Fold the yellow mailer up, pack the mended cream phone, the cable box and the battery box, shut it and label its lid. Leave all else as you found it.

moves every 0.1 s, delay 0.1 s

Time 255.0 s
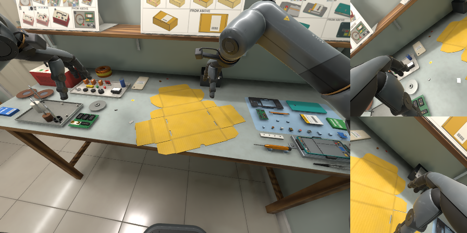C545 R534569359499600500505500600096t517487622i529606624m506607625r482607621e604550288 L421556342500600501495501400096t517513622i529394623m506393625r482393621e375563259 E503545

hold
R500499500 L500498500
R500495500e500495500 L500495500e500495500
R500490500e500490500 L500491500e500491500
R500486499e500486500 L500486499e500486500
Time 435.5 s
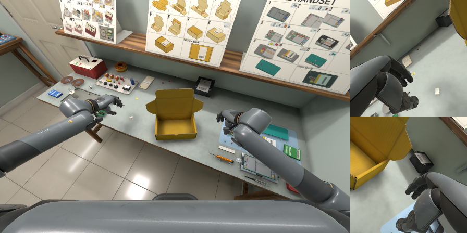C555 R560640333501600500486500599057t517510623i527584625m506584625r484583621e612598232 L420640363511596525462527411032t517477623i526429625m506429625r485429621e376576249 E500554

Lt547447470i506444480m500433487r495448492
Lt523439458i505453474m500436477r494437478
Lt494448462i503474481m500463482r495455478
Lt485469477i501488489m500483486
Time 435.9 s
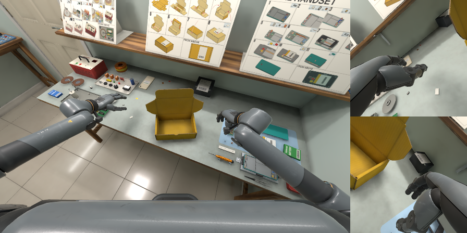C555 R560640333501600500486500599057t517510623i527584625m506584625r484583621e612598233 L420640363511596525462527411043t574428597i532370609m506366617r481380616e376576249 E500554

Lt488488492i500498498m500495495
Lt497503505i499507507m500520512r501508507
Lt494511513i498515513m500578516r505553519
Lt486518517i497525518m500606479r508594495
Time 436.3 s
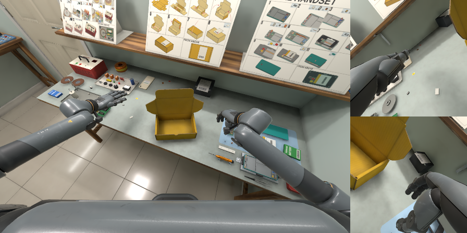C555 R560640333501600500486500599057t517510623i527584625m506584625r484583621e612598232 L420640363511596525462527411024t560399576i533361601m506354608r479362603e376576249 E500554

Lt477519514m500582444r507589455
Li499513507r503549440
Lt490507502i499508504
Lt497504501m500499493
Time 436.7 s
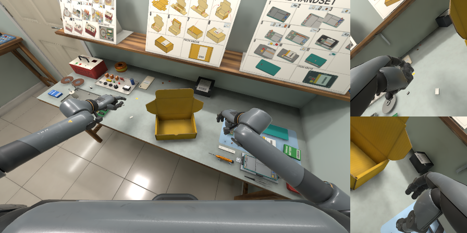C555 R560640333501600500486500599057t517510623i527584625m506584625r484583621e612598232 L420640363511596525462527411000t540419594i530385618m506460572r487463574e376576249 E500554

Lt498502500m500500498r500500496
Lt498502501 B504500498
Lt499501500m500500499 B514500493
B529500484
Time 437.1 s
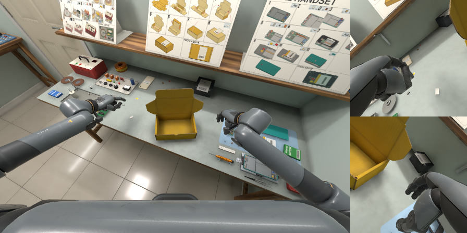C555 R560640333501600501486500599057t517510623i527584625m506584625r484583621e612598233 L420640363511596525462527411000t536422594i530390621m506460565r487463560e376576250 E500554

B543499473
R501503505 L501503506 B552498465
L502502505 B556497463
B555497465
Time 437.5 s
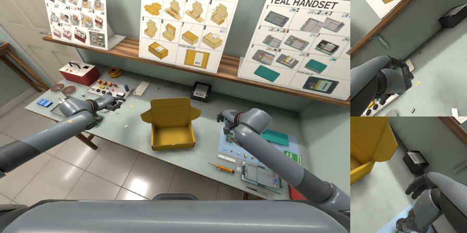C555 R560640333501600501486500599057t517510623i527584625m506584625r484583621e612598232 L420640363511596525462527411000t535423594i530390621m506460564r487463559e377576250 E500554

B549497471
B539498478
B526498486
R499499498 L499498497 B511498494
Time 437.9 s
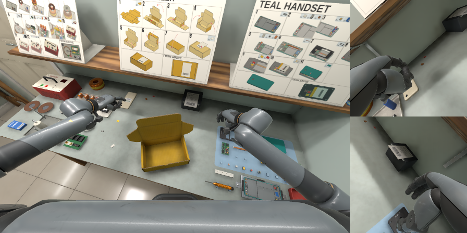C555 R560640333501600500486500599057t517510623i527584625m506584625r484583621e612598231 L420640363511596524462526411000t535423594i530390621m506460564r487463559e376576249 E500554

hold
L499497495
hold
hold
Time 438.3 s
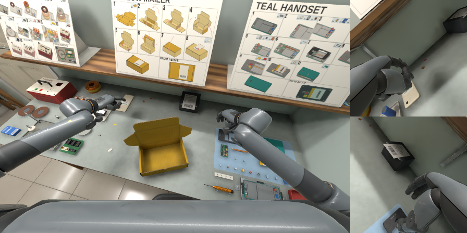C555 R560640333501600501486500599057t517510623i527584625m506584625r484583621e612598233 L420640363511596525462527411000t535423594i530390621m506460564r487463559e376575250 E500554

hold
hold
hold
hold
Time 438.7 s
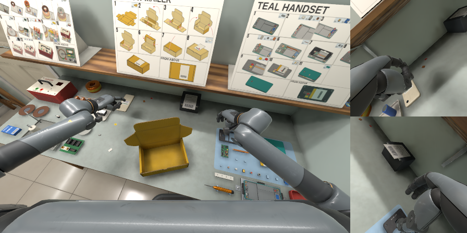C555 R560640333501600500486500599057t517510623i527584625m506584625r484583621e612598232 L420640363511596524462527411000t535423594i530390621m506460564r487463559e376575249 E500554

hold
L486517496500493500500 B500500500
L473531493500487500500
L477532501501489500500
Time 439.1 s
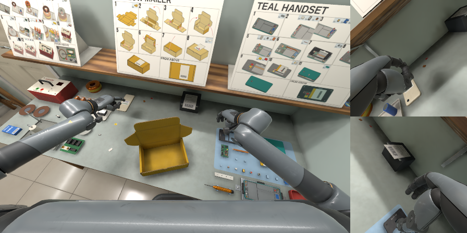C555 R560640333501600500486500599057t517510623i527584625m506584625r484583621e611598232 L417642363510596525466527410000t535423594i530390621m506460564r487463559e377578247 E500554

L489525515501495500500
L498520526
L501518531500499501500
L502517531
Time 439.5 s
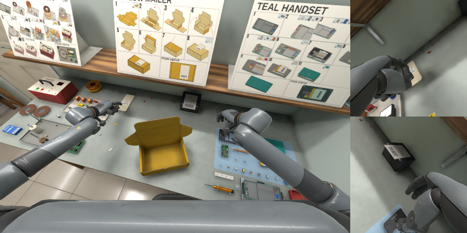C555 R560640333501600501486500599057t517510623i527584625m506584625r484583621e612598233 L411654368508596526475528407000t535423594i530390621m506460564r487463559e383589250 E500554

L502515527
L500508516
L500502505
L500500500
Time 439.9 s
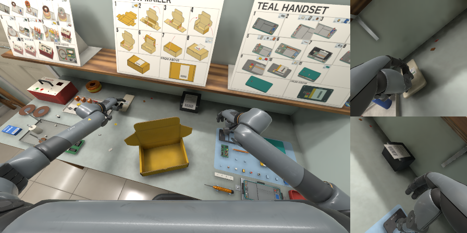C555 R560640333501600500486500599057t517510623i527584625m506584625r484583621e612598232 L411660379507596526476527407000t535423594i530390621m506460564r487463559e388592261 E500554

hold
L499501500
L497507504
L495512507
